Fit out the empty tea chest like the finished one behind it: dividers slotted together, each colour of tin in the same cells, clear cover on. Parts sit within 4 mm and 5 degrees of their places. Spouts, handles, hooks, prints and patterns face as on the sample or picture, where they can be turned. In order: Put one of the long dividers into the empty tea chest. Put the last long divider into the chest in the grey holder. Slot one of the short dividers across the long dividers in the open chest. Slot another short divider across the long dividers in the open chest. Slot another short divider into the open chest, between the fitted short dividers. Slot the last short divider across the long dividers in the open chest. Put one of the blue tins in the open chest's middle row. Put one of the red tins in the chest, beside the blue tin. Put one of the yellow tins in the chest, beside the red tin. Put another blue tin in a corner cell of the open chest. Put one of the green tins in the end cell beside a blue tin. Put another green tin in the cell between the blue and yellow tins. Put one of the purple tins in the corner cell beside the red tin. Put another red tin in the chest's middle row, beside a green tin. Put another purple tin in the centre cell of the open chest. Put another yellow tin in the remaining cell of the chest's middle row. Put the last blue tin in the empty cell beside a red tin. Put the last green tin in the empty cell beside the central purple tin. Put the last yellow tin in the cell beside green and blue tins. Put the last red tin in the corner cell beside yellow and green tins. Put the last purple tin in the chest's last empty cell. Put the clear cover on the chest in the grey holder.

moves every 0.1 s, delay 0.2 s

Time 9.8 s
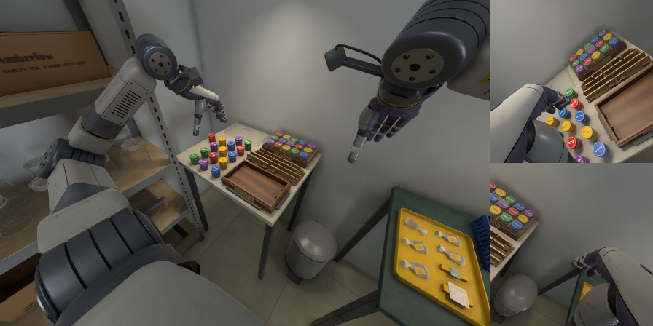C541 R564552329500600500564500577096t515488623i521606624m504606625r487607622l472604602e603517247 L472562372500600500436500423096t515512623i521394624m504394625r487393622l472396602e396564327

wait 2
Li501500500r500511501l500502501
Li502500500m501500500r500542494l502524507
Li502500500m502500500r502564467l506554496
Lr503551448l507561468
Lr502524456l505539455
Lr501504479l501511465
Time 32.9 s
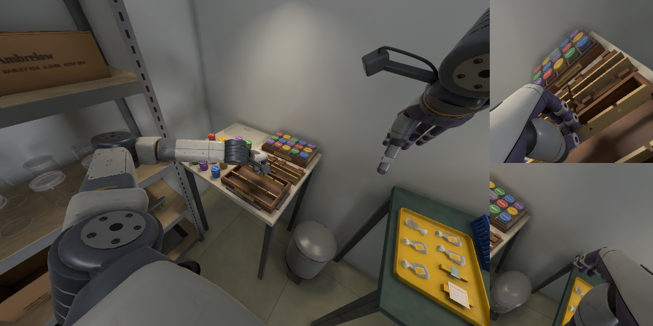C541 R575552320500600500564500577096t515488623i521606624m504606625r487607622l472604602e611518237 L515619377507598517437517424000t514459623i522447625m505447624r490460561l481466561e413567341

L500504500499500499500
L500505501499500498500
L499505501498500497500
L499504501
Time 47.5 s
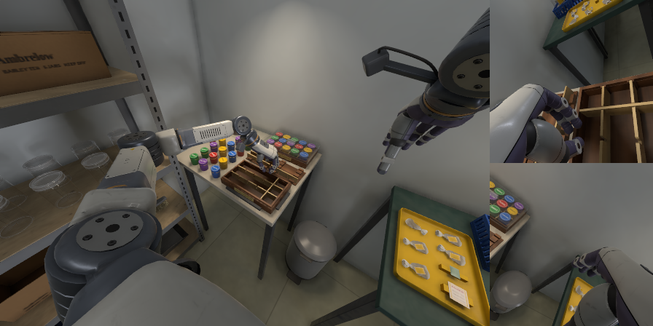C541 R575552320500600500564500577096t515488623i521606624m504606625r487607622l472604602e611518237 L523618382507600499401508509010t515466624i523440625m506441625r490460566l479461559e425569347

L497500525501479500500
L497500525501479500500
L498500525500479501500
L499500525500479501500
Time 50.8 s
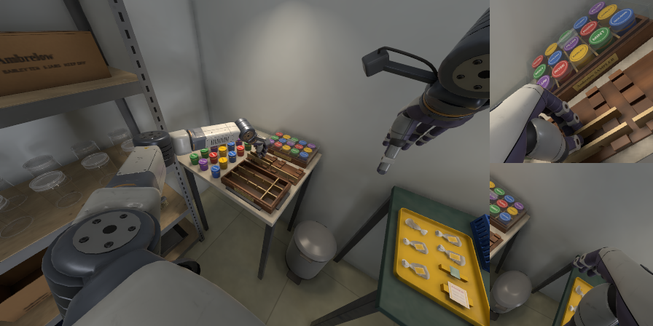C541 R575552320500600500564500577096t515488623i521606624m504606625r487607622l472604602e611518237 L520627415504600504435505425000t515460624i524447625m506446625r490460565l479461558e433571350

Lr500500497l501500498
Ll500500498
Lt505463478m497520488r500500497l500500498
Ll502502503
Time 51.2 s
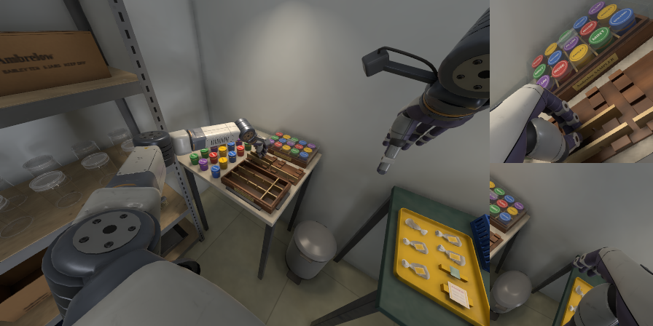C541 R575552320500600500564500577096t515488623i521606624m504606625r487607622l472604602e611518237 L520627415504600504435505425000t516459623i524447625m507447625r491460561l480461556e433571350

hold
Ll502502504
Ll502502503
Ll502502503
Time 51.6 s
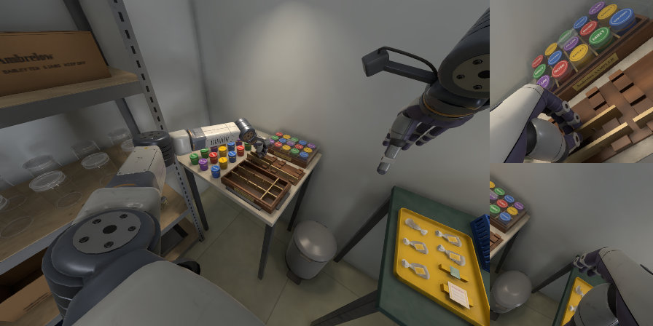C541 R575552320500600500564500577096t515488623i521606624m504606625r487607622l472604602e611518237 L520627415504600504435505425000t516459623i524447625m507447625r491460560l481463559e433571350

Ll502502503
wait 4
L500488500
L500477499500501500500
L499468497500504500500
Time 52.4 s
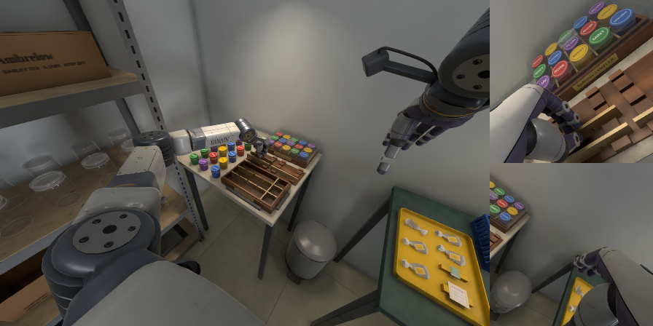C541 R575552320500600500564500577096t515488623i521606624m504606625r487607622l472604602e611518237 L520626415504600504435505425000t516459623i524447625m507447625r491460559l482466561e433571350

L498470493500508501500
L496479489500513501500
L495491485500518500500e487493496
L493499483499520500500
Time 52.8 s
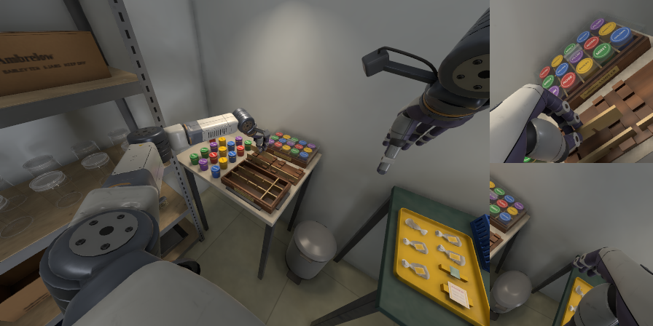C541 R575552320500600500564500577096t515488623i521606624m504606625r487607622l472604602e611518238 L520615412503600504427505431000t516459623i524447625m507447625r491460559l482466561e431567350

L493500483499520500500
L493500482499520500500
L493500482500521500500
L493500482500521500500
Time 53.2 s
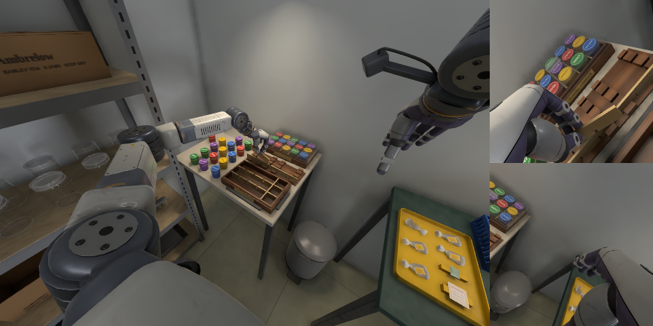C541 R575553320500600500564500577096t515488623i521606624m504606625r487607622l472604602e612519237 L517615405504600502412504453000t516459623i524447625m507447625r491460559l482466561e426566348

L493501483500521500500
L494501483500520500500
L494500483500520501500
L493500482499521501500
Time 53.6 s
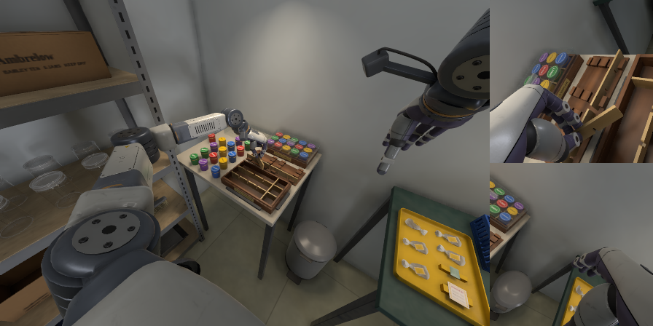C541 R575553320500600500564500577096t515488623i521606624m504606625r487607622l472604602e612519237 L514615398504600502402505480000t516459623i524447625m507447625r491460559l482466561e423567346

L493500482499521501500
L493501483499520500500
L494500483500520500500
L493500483500520500500
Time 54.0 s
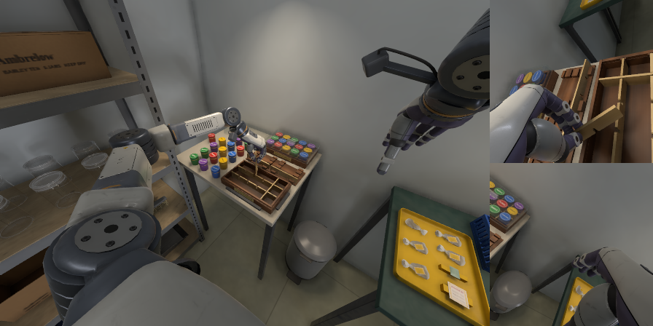C541 R575553320500600500564500577096t515488623i521606624m504606625r487607622l472604602e611519237 L512615391504600500400504508000t516459623i524447625m507447625r491460559l482466561e422568346

L494500482500521500500
L494500482499521500500e503498502
L494500482499520501500
L493500483500520501500
